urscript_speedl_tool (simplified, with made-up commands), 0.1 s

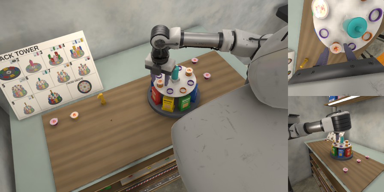R 29 705 636, 0 100 0, 90 0 -43, 48. Base. Camera 862, -4 78 62, 100 6 0

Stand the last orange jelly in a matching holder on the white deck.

speedl(in_tool([-0.026, -0.044, -0.173, 0.00, 0.00, 0.00]), a=5)
rq_move(130)
set_base([0.000, 0.000, 0.00])
